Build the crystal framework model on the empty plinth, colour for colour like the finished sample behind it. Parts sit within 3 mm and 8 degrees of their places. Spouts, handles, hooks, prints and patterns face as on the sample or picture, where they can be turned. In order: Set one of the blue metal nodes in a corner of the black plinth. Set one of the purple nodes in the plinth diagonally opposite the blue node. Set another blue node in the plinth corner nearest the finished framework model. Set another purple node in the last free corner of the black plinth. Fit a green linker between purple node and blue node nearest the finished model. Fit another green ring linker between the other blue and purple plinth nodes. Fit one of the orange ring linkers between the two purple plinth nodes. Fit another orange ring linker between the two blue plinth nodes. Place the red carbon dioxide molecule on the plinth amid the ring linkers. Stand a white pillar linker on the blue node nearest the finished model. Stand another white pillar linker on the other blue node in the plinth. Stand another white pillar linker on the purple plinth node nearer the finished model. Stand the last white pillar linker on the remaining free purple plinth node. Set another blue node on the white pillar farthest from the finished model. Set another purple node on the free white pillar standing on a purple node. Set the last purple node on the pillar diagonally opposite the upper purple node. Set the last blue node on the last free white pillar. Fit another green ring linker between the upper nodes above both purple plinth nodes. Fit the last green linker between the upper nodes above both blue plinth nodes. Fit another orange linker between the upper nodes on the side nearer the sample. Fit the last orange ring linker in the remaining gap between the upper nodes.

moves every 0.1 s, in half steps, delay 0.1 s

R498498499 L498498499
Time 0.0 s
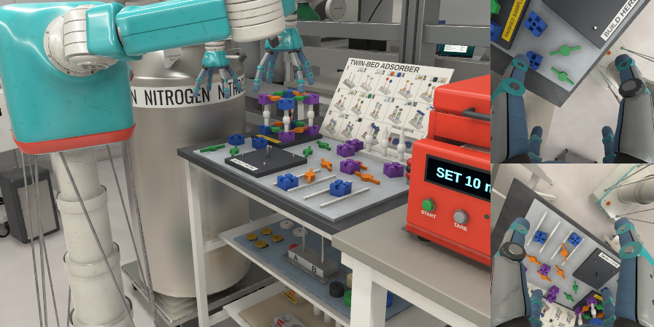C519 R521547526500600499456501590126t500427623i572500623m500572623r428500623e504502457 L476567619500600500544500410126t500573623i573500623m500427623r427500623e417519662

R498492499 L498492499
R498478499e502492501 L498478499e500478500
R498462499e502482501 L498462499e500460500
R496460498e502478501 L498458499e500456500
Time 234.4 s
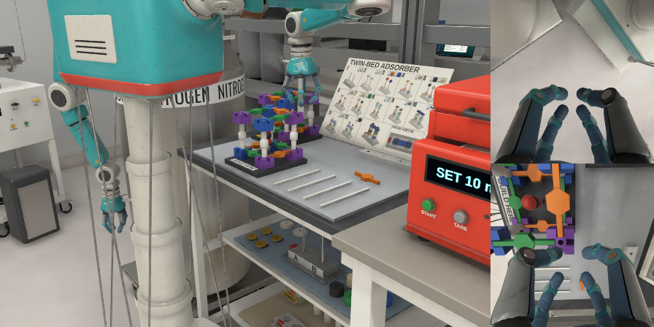C519 R540572588501600501598499482038t500474623i526500623m500525623r474500623e568498524 L378689629500600500577500436020t500517623i517500623m500483623r483500623e355567628

R572528436500504500500e496482432
R572526436500504500500
R570528435500504500500
R570530435500504500500
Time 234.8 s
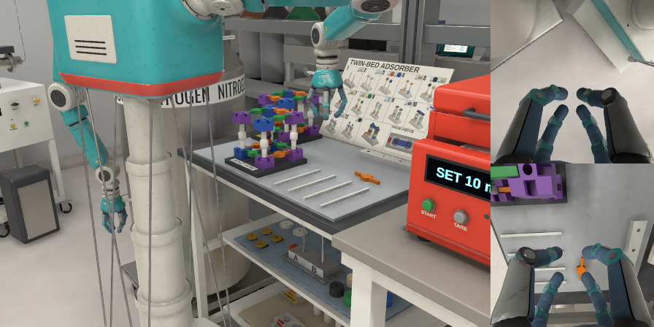C519 R556579574501600501598499479038t500474623i526500623m500526623r474500623e567494509 L378689629500600500577500436020t500517623i517500623m500483623r483500623e355567628

R568536436499506502500
R564544439
R556558449500504500500
R546572458
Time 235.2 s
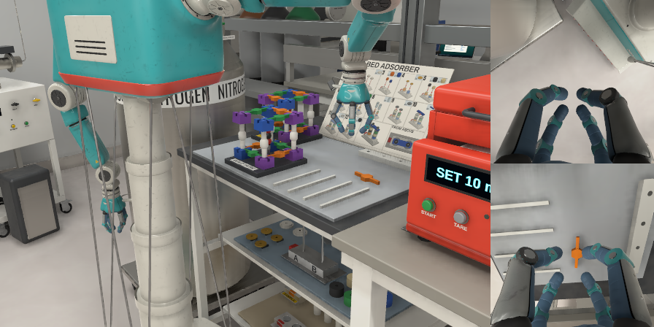C519 R571587560500600501597500476038t500474623i526500623m500526623r474500623e565494499 L378689629500600500577500436020t500517623i517500623m500483623r483500623e355567628

R530578471498502499500
R520576482498502499500
R510562491501502498500
R504542495
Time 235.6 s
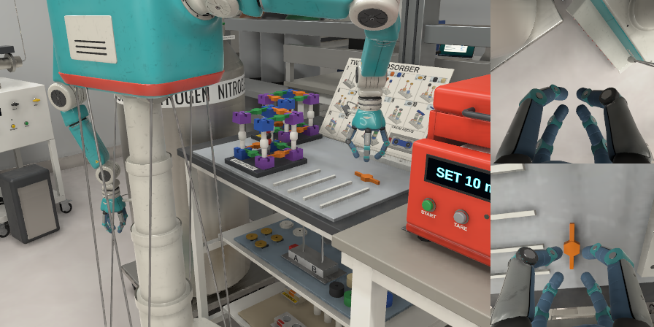C519 R578604553500600500596500474038t500474623i526500623m500526623r474500623e565503500 L378689629500600500577500436020t500517623i517500623m500483623r483500623e355567628

R499520497
hold
hold
hold
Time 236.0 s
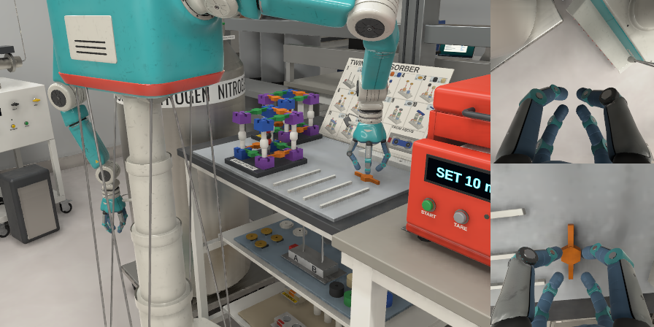C519 R579610552501600500596500473038t500474623i526500623m500526623r474500623e564507501 L378689629500600500577500436020t500517623i517500623m500483623r483500623e355567628

R500508500499500502500
R499520497
R497522497
R498518499500502500500
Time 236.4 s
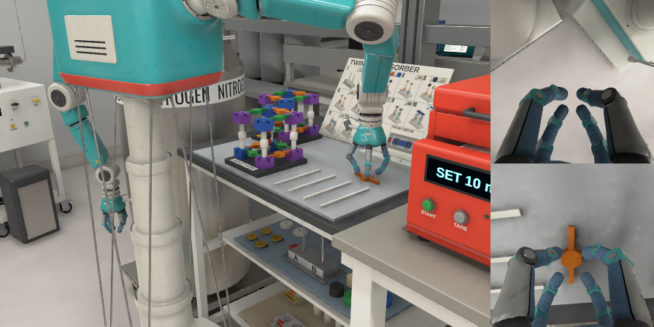C519 R578613552500600500596500473038t500474623i526500623m500526623r474500623e564508502 L378689629500600500577500436020t500517623i517500623m500483623r483500623e355567628

R498516499
R498512499e501506509
R500506500
hold
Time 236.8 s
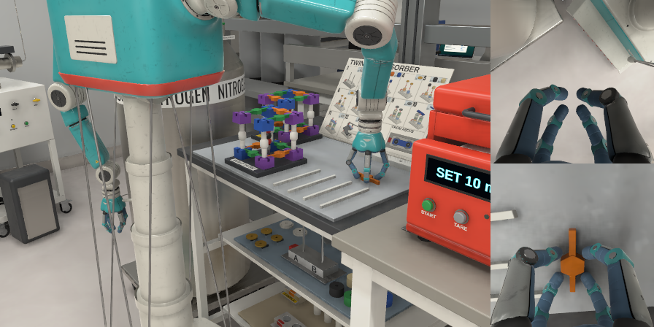C519 R578617552500600500596500472038t500474623i526500623m500526623r474500623e564511504 L378689629500600500577500436020t500517623i517500623m500483623r483500623e355567628

hold
Ri501500500
Rt500504500i495500500m500496500r504500500
Rt500505500m500495500
Rt500505500i495500500m500495500r504500500
Rt500503499i494500498m500495498r505500498
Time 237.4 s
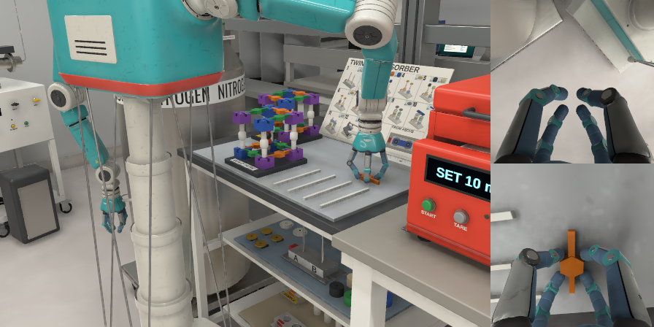C519 R578617552500600500596500472031t500478623i522500623m500523623r477500623e564511504 L378689629500600500577500436020t500517623i517500623m500483623r483500623e355567628

Rt500512494i481500491m500482491r518500492
Rt500520489i472500483m500472484r528500484
R498494499t500520489i472500483m500473484r527500484
R498480499i472500482m500473483r528500483
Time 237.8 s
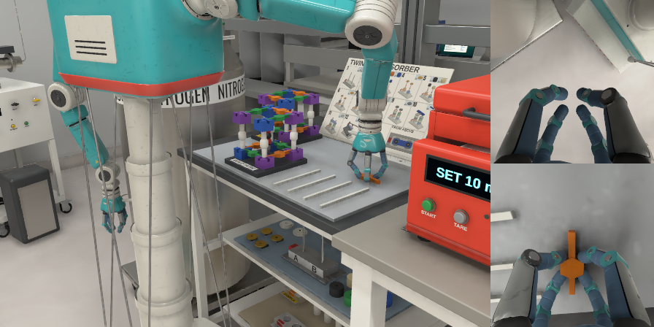C519 R578617552500600500596500472025t500481622i519500622m500519622r481500622e564511504 L378689629500600500577500436020t500517623i517500623m500483623r483500623e355567628

R498460499i472500483m500473484r527500484
R496436500500498500500t500518490i473500484m500474485
R490416503i474500484r526500485
R479406509500498500500
